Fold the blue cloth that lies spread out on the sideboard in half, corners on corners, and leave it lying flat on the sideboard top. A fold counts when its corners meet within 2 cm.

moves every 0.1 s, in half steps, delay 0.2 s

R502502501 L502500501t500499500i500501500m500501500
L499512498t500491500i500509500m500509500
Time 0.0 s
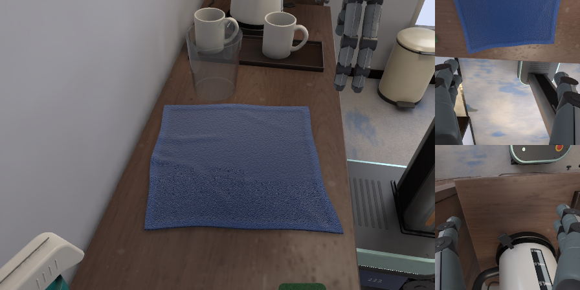C545 R578605514500600500482500402126t500425646i512574647m488574647e654566500 L548569366500600500518500598126t500575645i512426647m488426647e604509310

L495528491500498500500t500488500i500512500m500512500
L489546483500494500500t500489500i500511500m500511500
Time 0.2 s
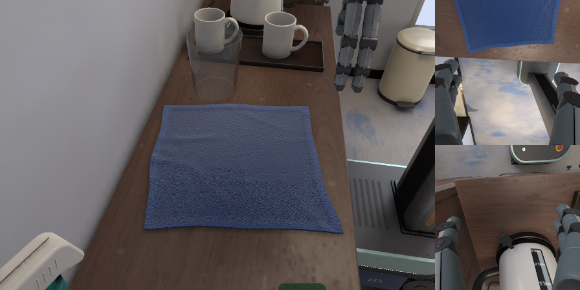C545 R578605514500600500482500402126t500425646i512574647m488574647e654566500 L548569366500600500518500598126t500574646i512427647m488427647e604509310

L482560474498492501500t500491500i500511500m500511500
L482576466498492501500t500493500i500511500m500511500
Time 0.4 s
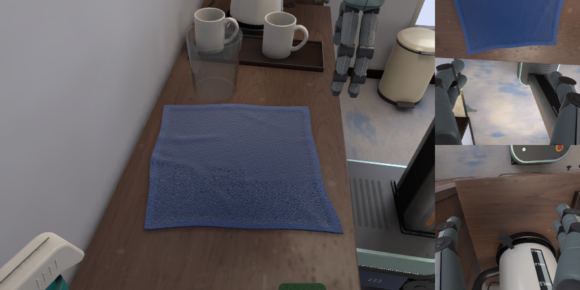C545 R578605514500600500482500402126t500425646i512574647m488574647e654566500 L547573365500600500517500599113t500565646i512436647m488436647e605513311

L482586455498492501500t500494500i500511500m500511500
L489590443498490501500t500494500i500511500m500511500
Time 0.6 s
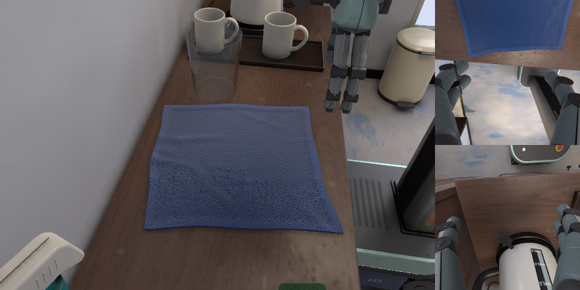C545 R578605514500600500482500402126t500425646i512574647m488574647e654566500 L545580362500600500514500599102t500561646i512441647m488441647e608520313

L499584434499488502500t500494500i500511500m500511500
L510576422497490503500t500493500i500511500m500511500
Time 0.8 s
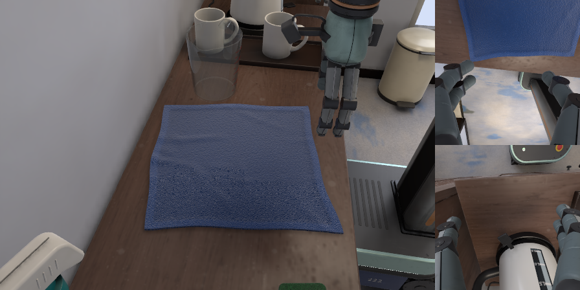C545 R578605514500600500482500402126t500425646i512574647m488574647e654566500 L543589356501600500511500599092t500557646i512448647m488448647e611526316

L519568417496490501500t500492500i500511500m500511500
L520564427498492501500t500491500i500512500m500512500
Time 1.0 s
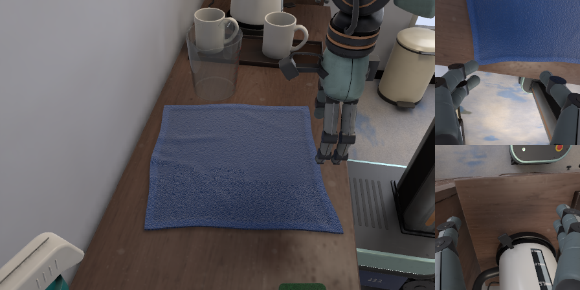C545 R578605514500600500482500402126t500425646i512574647m488574647e654566500 L543598349500600499507501600082t500553646i512455647m488455647e613527316

L515562444498494501500t500491500i500512500m500512500
L511558466t500491500i500512500m500512500
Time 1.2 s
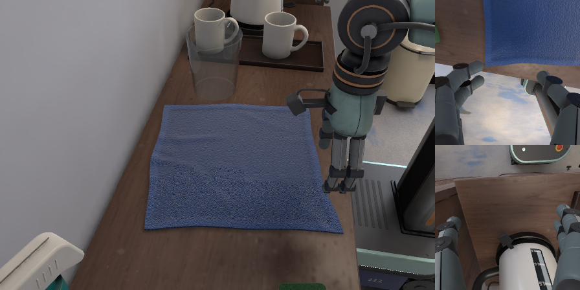C545 R578605514500600500482500402126t500425646i512574647m488574647e654566500 L545605340501600498503502600071t500549646i512461647m488461647e615522314

L506552486501498502500t500491500i500511500m500511500
L502536499t500489500i500506500m500506500
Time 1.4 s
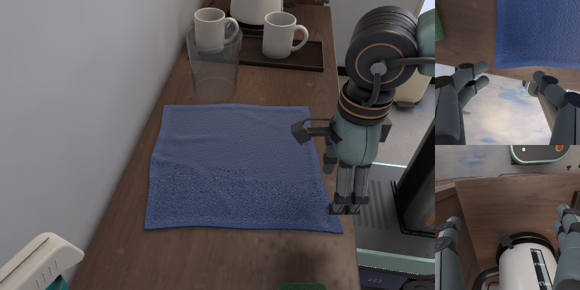C545 R578605514500600500482500402126t500425646i512574647m488574647e654566500 L546611334501600498501502600058t500543646i512468647m488468647e616523314

L501516502t500488500i500505500m500505500
Lt500487500
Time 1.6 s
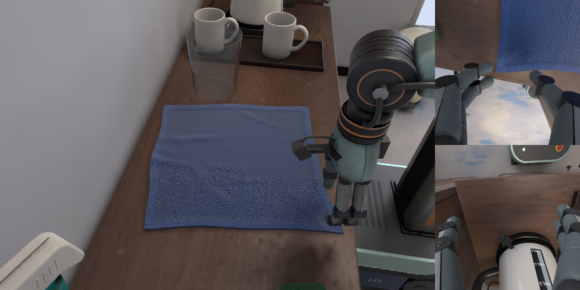C545 R578605514500600500482500402126t500425646i512574647m488574647e654566500 L547616333500600498501502600047t500538646i512474647m488474647e618528316

Lt500496499i500505499m500505499
Lt500490496i500509497m500509497
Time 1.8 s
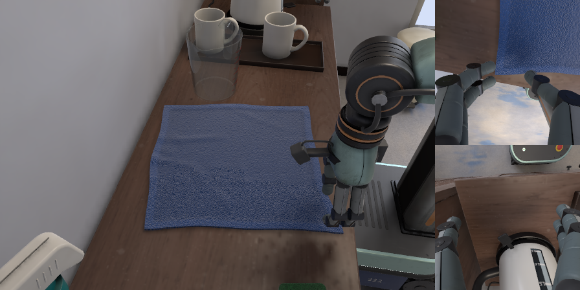C545 R578605514500600500482500402126t500425646i512574647m488574647e654566500 L547617333500600498501502600037t500531646i512476647m488476647e619530318

Lt500497500i500499500m500499500
Li500497501m500497501
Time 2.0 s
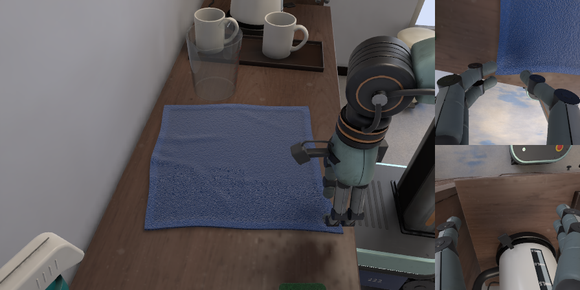C545 R578605514500600500482500402126t500425646i512574647m488574647e654566500 L547617333500600498501502600031t500526646i512479647m488479647e619530318

L503500503
Lt500501500
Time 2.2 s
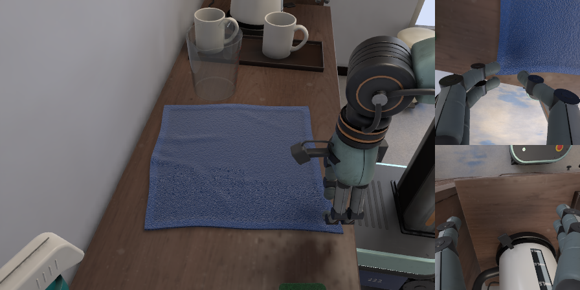C545 R578605514500600500482500402126t500425646i512574647m488574647e654566500 L547617333500600498501502600025t500522645i512481646m488481646e619530318

hold
hold
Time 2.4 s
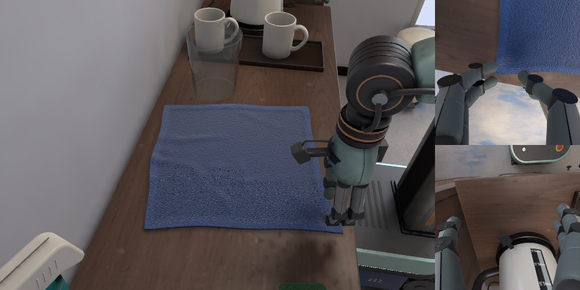C545 R578605514500600500482500402126t500425646i512574647m488574647e654566500 L547617334500600498501502600028t500523646i512478647m488478647e619530318

hold
L502502501
L502506501
L503510503
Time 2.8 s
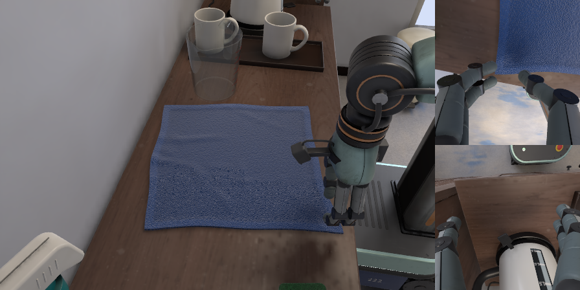C545 R578605514500600500482500402126t500425646i512574647m488574647e654566500 L547617334500600498501502600029t500524645i512478647m488478647e619530318

L501512504
L501512504
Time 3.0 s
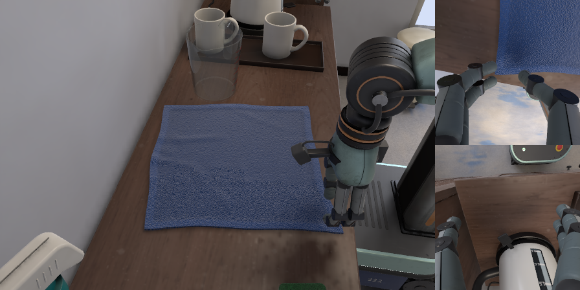C545 R578605514500600500482500402126t500425646i512574647m488574647e654566500 L547618333500600498501502600029t500524645i512478647m488478647e619531318

L501512502498500501500
L501512502
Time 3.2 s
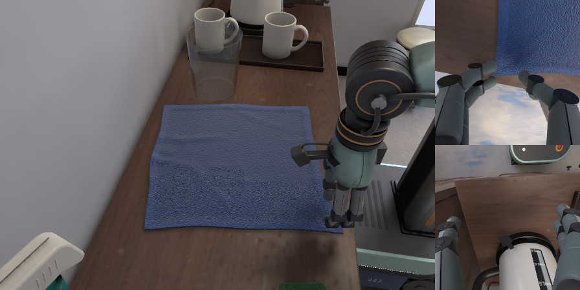C545 R578605514500600500482500402126t500425646i512574647m488574647e654566500 L547619334500600498501502600029t500524645i512478647m488478647e619532319

L502512501
L502512501
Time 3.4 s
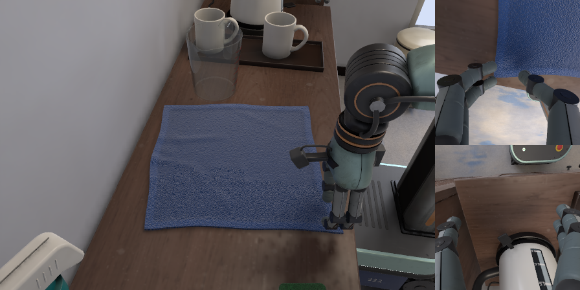C545 R578605514500600500482500402126t500425646i512574647m488574647e654566500 L547620334500600498501502600029t500524645i512478647m488478647e620534320

L502512501
L503512503
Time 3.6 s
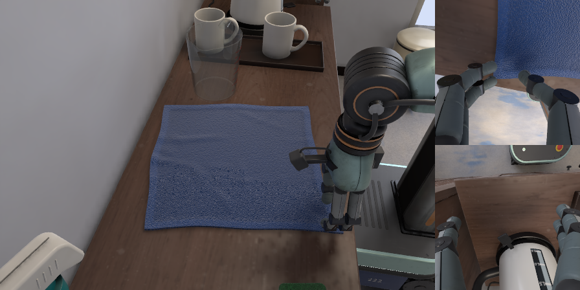C545 R578605514500600500482500402126t500425646i512574647m488574647e654566500 L547621334500600497501503600029t500524645i512478647m488478647e620535321

L501512502
L501512502
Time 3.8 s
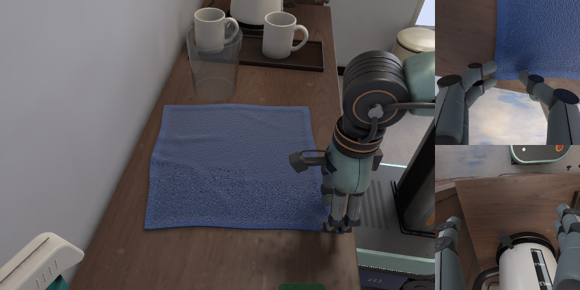C545 R578605514500600500482500402126t500425646i512574647m488574647e654566500 L547623334500600498501502600029t500524645i512478647m488478647e620536322

L502512501
L502512501
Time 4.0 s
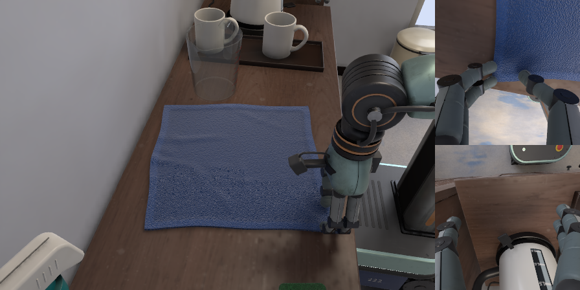C545 R578605514500600500482500402126t500425646i512574647m488574647e654566500 L547624334500600498501502600029t500524645i512478647m488478647e620537323

L501512502
L502512501
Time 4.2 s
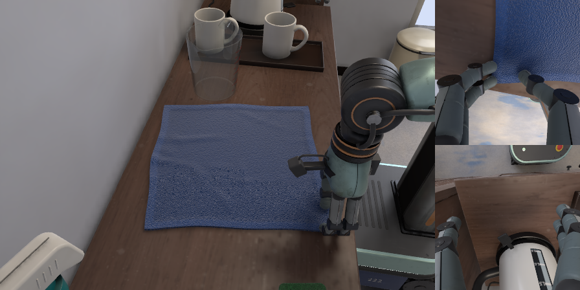C545 R578605514500600500482500402126t500425646i512574647m488574647e654566500 L547625334500600497501503600029t500524645i512478647m488478647e620539324

L502500501
hold
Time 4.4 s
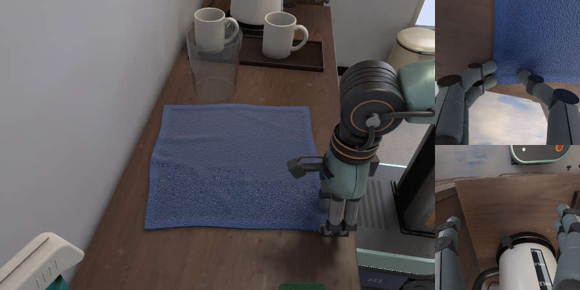C545 R578605514500600500482500402126t500425646i512574647m488574647e654566500 L547626334500600498501502600029t500523645i512478647m488477647e620539325

L502502499t500501501
hold
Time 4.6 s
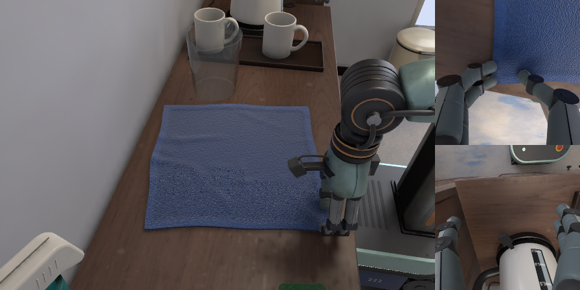C545 R579605514500600500482500402126t500425646i512574647m488574647e654566500 L547625334500600497501503600029t500523645i512477647m488477647e620539325

hold
hold
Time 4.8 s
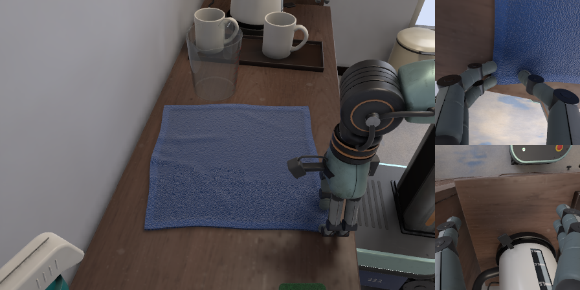C545 R578605514500600500482500402126t500425646i512574647m488574647e654567500 L547626334500600498501502600029t500524645i512477647m488478647e620539324

L502504499
L502506499
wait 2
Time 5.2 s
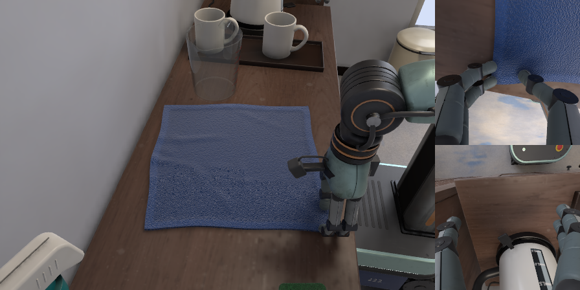C545 R578605514500600500482500402126t500425646i512574647m488574647e654566500 L547626334500600498501502600029t500524646i512478647m488478647e620539324

L501506502t500495500i500506500m500506500
L501506504
L502506506498498499500t500495500
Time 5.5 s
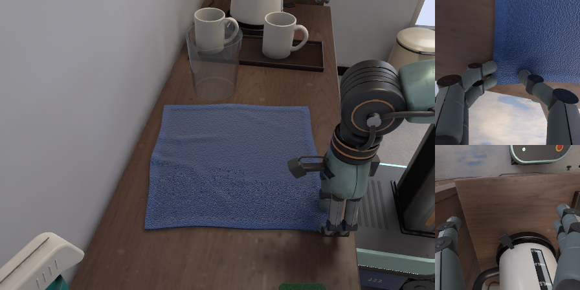C545 R578605514500600500482500402126t500425646i512574647m488574647e654566500 L547626334500600498501502600029t500524646i512478647m488478647e620539324

L504506505t500495500i500506500m500506500
L502506506t500495500i500506500m500506500
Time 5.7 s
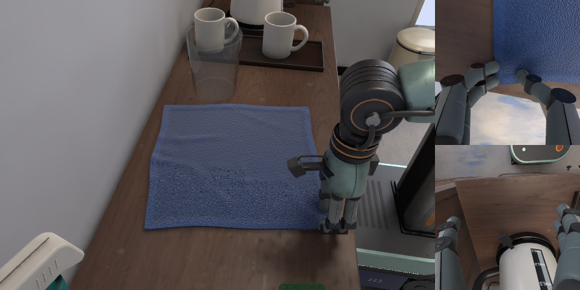C545 R579605514500600500482500402126t500425646i512574647m488574647e654566500 L547626335500600498501502600022t500520646i512482647m488482647e620540325

L502506506t500495500i500506500m500506500
L502506506498500501500t500495500i500506499m500506499
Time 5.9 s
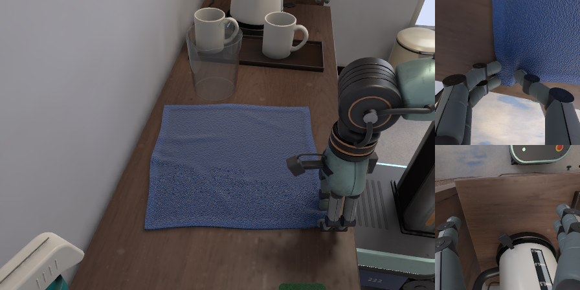C545 R578605514500600500482500402126t500425646i512574647m488574647e654566500 L547626335500600497500503600017t500518645i512484647m488484647e620540325

L502506506t500495500i500506500m500506500
L502506506t500495500i500506500m500506500
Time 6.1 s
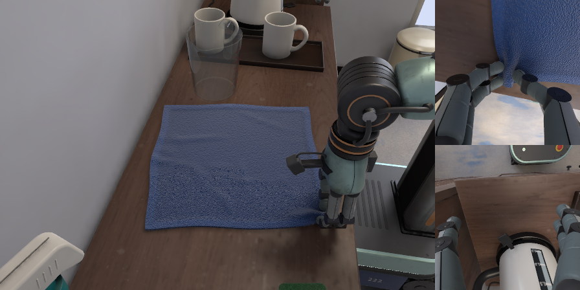C545 R579605514500600500482500402126t500425646i512574647m488574647e654566500 L547626336500600497500503600011t500515645i512488647m488488647e620541326

L502506506498500499500t500501500i500505500m500506500
L502506506t500501500i500507499m500507499
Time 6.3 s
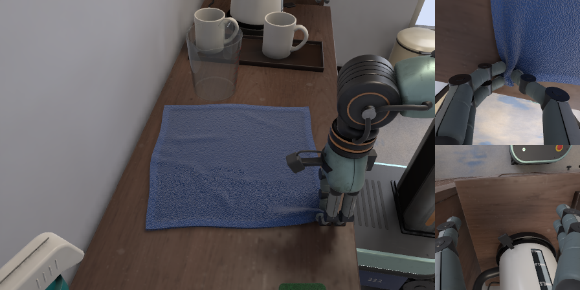C545 R579605514500600500482500402126t500425646i512574647m488574647e654566500 L547626336500600496500504600007t500513646i512490647m488489647e621541326

L502508508498500501500i500503499m500507499
L502506508m500507499
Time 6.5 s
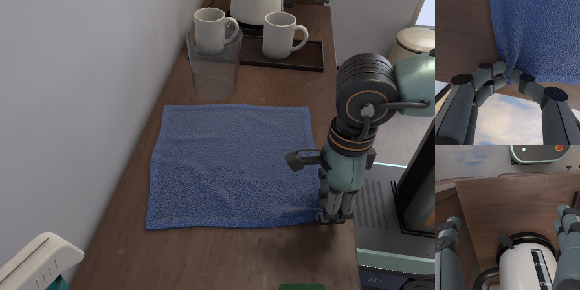C545 R579605514500600500482500402126t500425646i512574647m488574647e654566500 L547626337500600495500505600005t500513645i512490648m488492648e621542327

Lt500495498i500507497m500505497
Lt500486494i500515494m500511494
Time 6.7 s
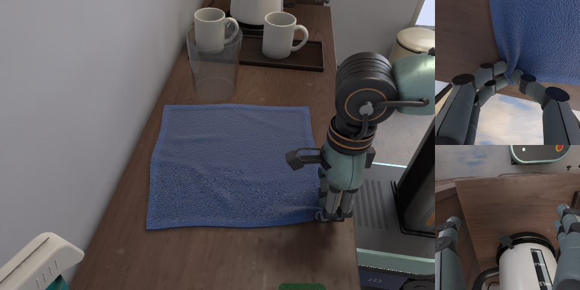C545 R578605514500600500482500402126t500425646i512574647m488574647e654566500 L547626337500600494501506600004t500513645i512491648m488495647e621542327

Lt500477489i500521490m500517490
Lt500476487i500522489m500519490
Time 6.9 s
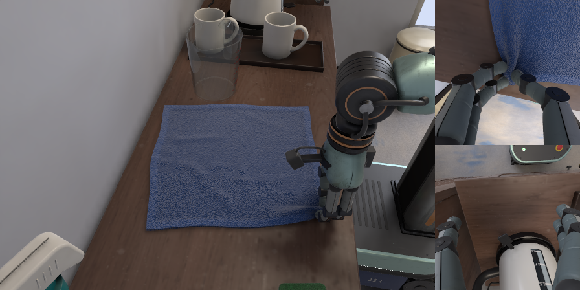C545 R579605514500600500482500402126t500425646i512574647m488574647e654566500 L547626337500600494501506600002t500513645i512492647m488496647e621543327

hold
Lm500518490
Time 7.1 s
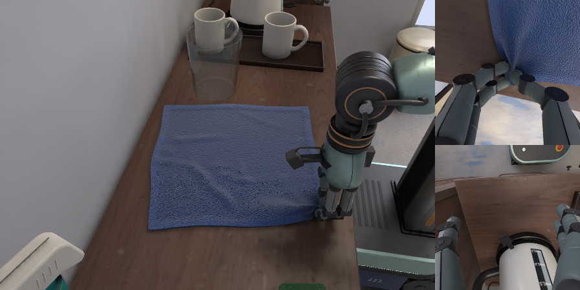C545 R578605514500600500482500402126t500425646i512574647m488574647e654567500 L547626338500600495501505600000t500511645i512494647m488496646e621543328

hold
hold
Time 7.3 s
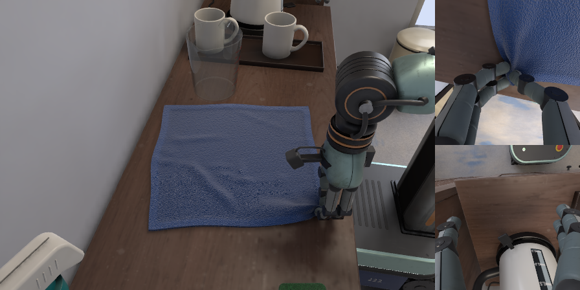C545 R578605514500600500482500402126t500425646i512574647m488574647e654566500 L547626338500600495501505600000t500511644i512495646m488497646e621543328

L503490503
L504474507
L506460515
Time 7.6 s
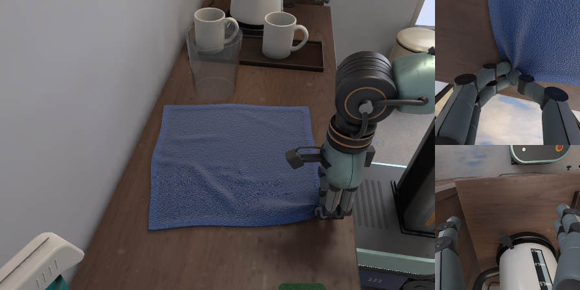C545 R578605514500600500482500402126t500425646i512574647m488574647e654566500 L547626338500600495501505600000t500511644i512496646m488497646e621543328

L509448522
L507440538502500499500
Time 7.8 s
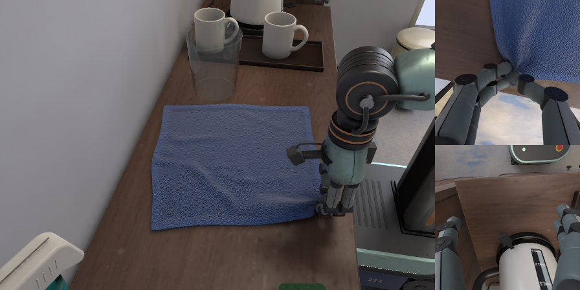C545 R578605514500600500482500402126t500425646i512574647m488574647e654567500 L547623338500600495500505600000t500511644i512497646m488497646e621541326

L505436553
L503440566504500499500i500517491
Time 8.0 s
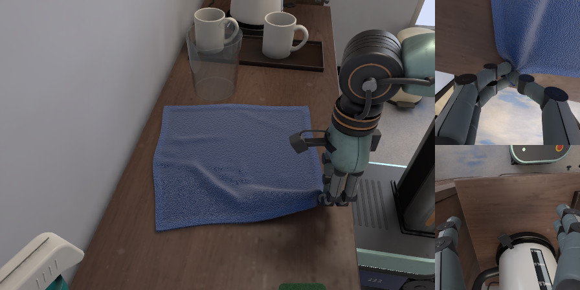C545 R578605514500600500482500402126t500425646i512574647m488574647e654567500 L548618340500600495500505600000t500511644i512497646m488497646e621537323

L502446577504500501500
L503458587504500501500
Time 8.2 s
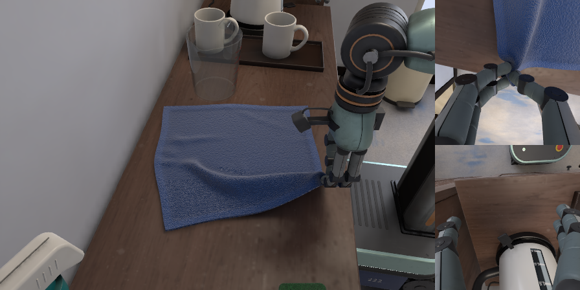C545 R578605514500600500482500402126t500425646i512574647m488574647e654566500 L548611345500600495500505600000t500511644i512497646m488497646e620534321

L503470593504500499500
L501490596504500499500
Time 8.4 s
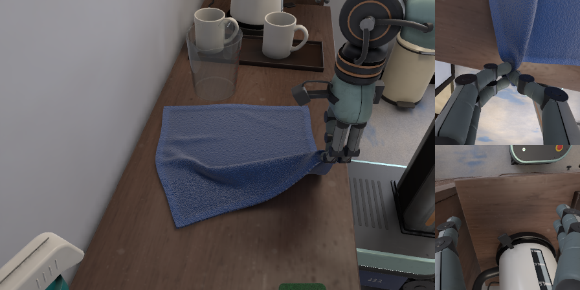C545 R578605514500600500482500402126t500425646i512574647m488574647e654566500 L548605353500600497500503600000t500511644i512497646m488497646e620536322

L501508596
L502528591
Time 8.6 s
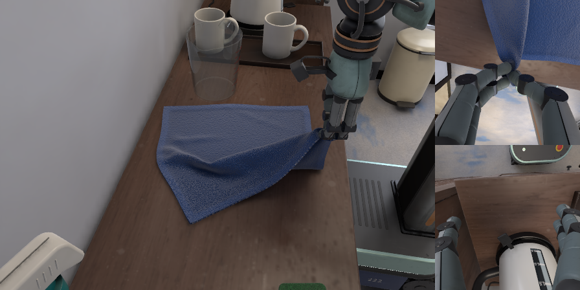C545 R578605514500600500482500402126t500425646i512574647m488574647e654566500 L549601365500600499500501600000t500511644i512497646m488497646e620550335

L503544587
L504556570
